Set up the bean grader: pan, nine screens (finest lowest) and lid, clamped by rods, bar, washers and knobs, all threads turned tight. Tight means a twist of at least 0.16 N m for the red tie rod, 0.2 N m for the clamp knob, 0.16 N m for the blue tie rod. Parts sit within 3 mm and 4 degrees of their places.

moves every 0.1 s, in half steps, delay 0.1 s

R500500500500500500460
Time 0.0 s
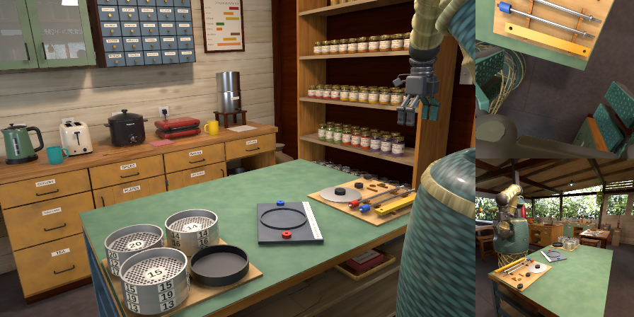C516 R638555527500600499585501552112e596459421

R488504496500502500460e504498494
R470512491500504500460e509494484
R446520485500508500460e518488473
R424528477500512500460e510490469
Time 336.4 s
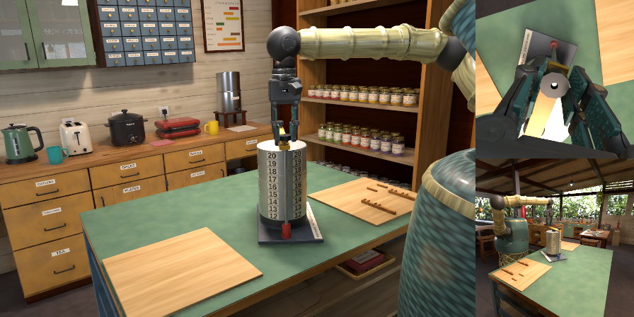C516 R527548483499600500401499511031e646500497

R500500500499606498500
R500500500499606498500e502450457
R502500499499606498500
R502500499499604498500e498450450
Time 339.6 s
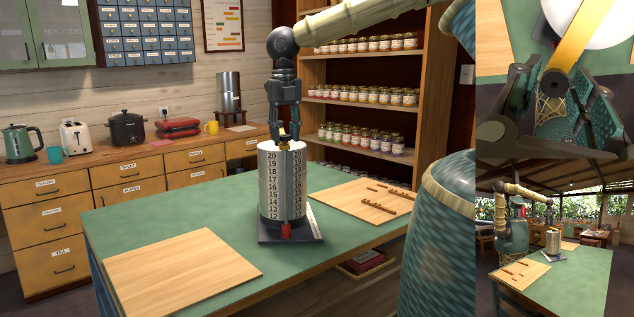C516 R527548483500600500596500527041e638461448

R499500498500394500500
R499502498500394500500e521548579
R499502498500396500500
R500500500498394501500e512552572
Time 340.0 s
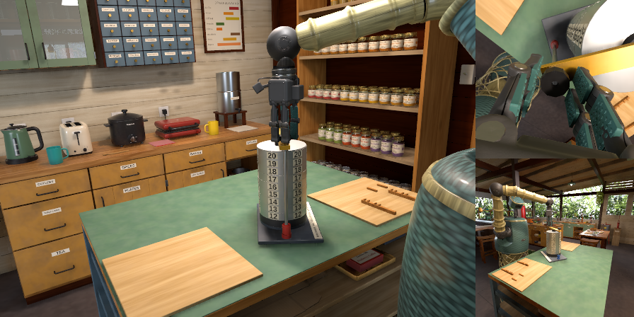C516 R527548483500600501548500588041e644471466

R499500498500394500500
R499500498500396500500e506552561
R499500498500396500500
R498502501500394500500e500554555
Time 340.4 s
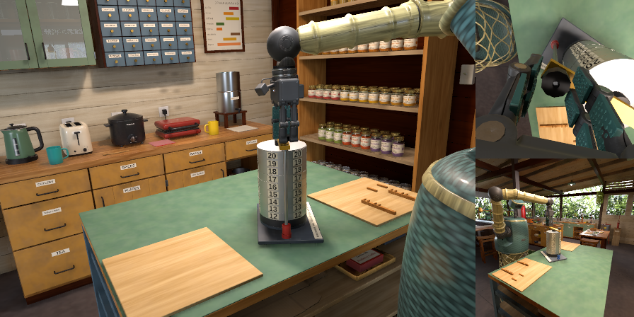C516 R527548482500600500470500595041e647482480

R499502498500394500500
R499500498500394500500e495554548
R499500498500394500500
R500502500500394500500e492552543
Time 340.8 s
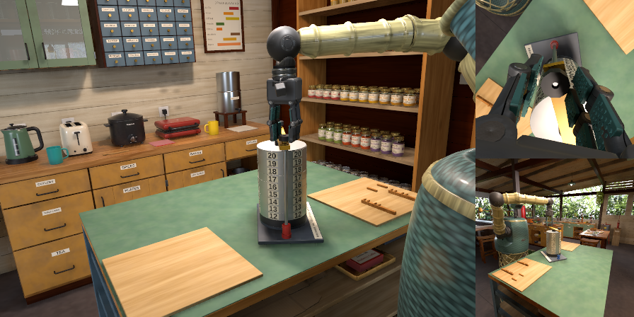C516 R527548483500600500410500544041e647493492

R500500500500394500500
R500500500500396500500e489550536
R499500498500394500500
R499502498500394500500e486550532
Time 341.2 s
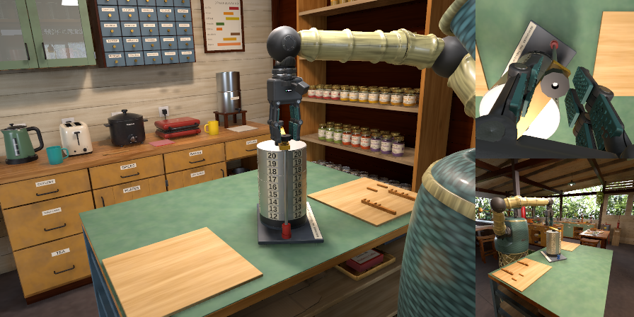C516 R527548483500600500406500465041e645504500

R499500498500394500500
R500500500500394500500e485548529
R498500501501402502500
R498502501500440500500
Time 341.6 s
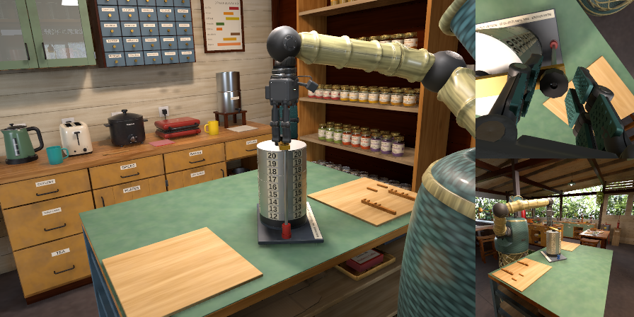C516 R527548483500600500460500408041e642515507

R499500498500480500500
hold
R501500497500500500479
hold
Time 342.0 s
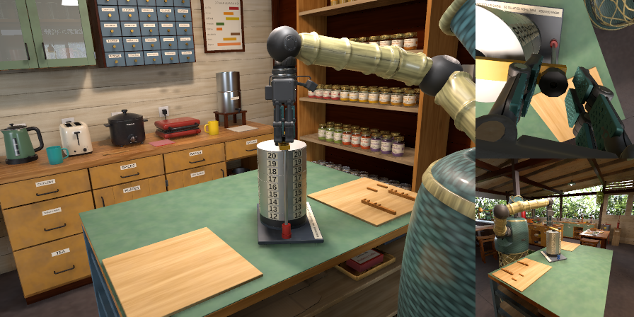C516 R527548483499600500477500403041e641518508

R500500500
hold
hold
hold
R499500498500546500500e504486492
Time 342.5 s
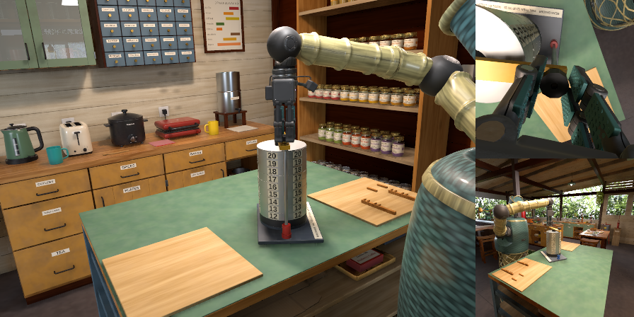C516 R527548483500600500477500403031e641518508

R499500498499590498500
R499500498499604498500e512456475
R500500500499604498500
R500500500500606500500e511454471
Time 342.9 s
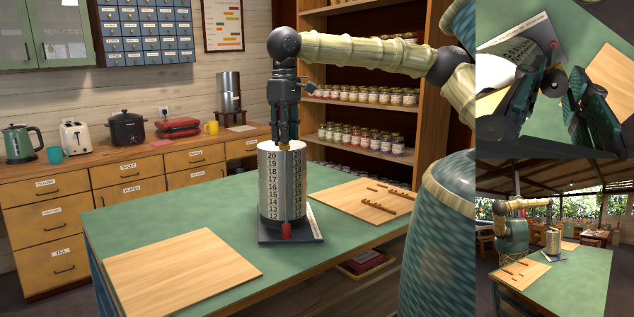C516 R527548483500600500424500435031e643512505

R500500500500608500500
R500500500499606498500e509452465
R500500500499604498500
R500500500499606498500e506450462
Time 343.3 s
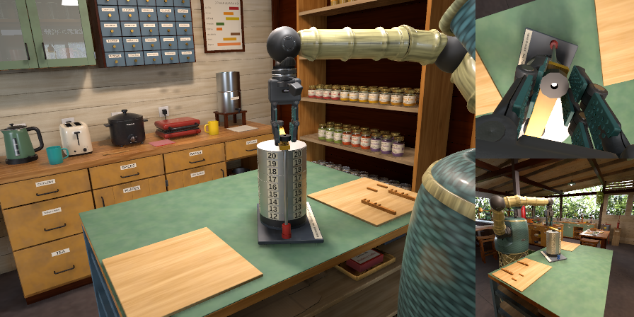C516 R527548483499600500401499511031e646501498

R500500500499606498500
R502500499499606498500e504450456
R502500499499606498500
R502500499499606498500e498450450
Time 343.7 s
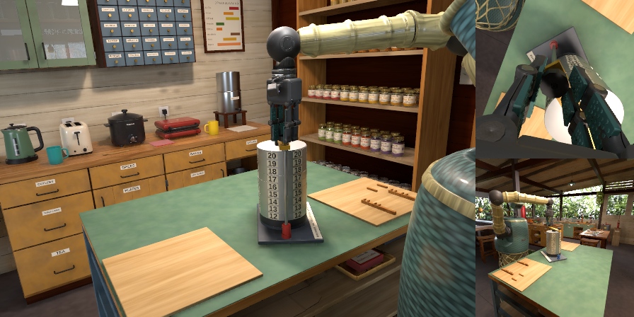C516 R527548483499600500439499579031e647490489

R502500499499606498500
R502500499499606498500e493450443
R502500499499604498500
R502500499497604499500
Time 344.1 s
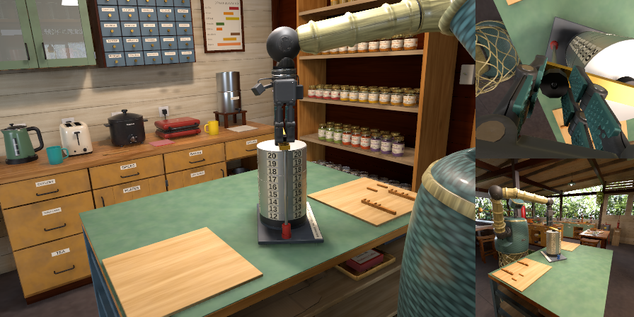C516 R527548483499600500515500599031e646479477

R502500499499606498500e485452431
R501500497499608498500
R502500499499606498500e476454424
R501500497499606498500
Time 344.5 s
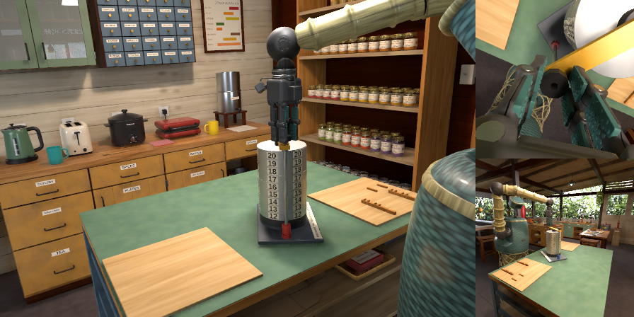C516 R527548483499600500582501557031e643468462

R501500497499606498500e467458416
R501500497499604498500
R499500498499606498500e458468409
R499500498501606497500
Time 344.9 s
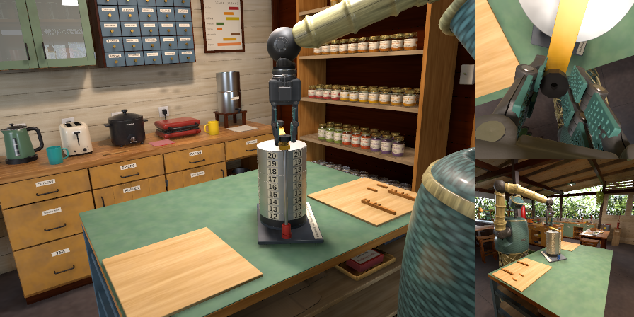C516 R527548483499600499598501480031e636459444

R500500500501606497500e446476406
R500500500501606497500
R500500500499598498510
R498500501500562500500e463496449
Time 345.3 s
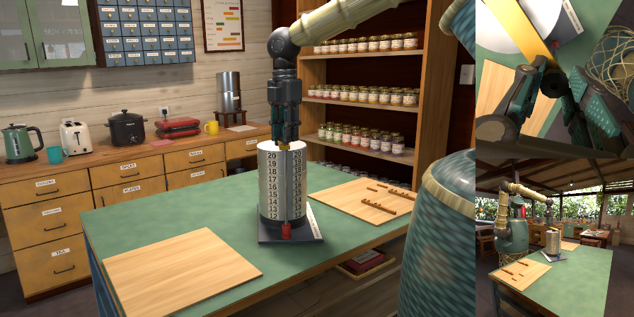C516 R527548483499600500554500416031e625454424

hold
hold
R503500501499492498500
R499500496501456497500
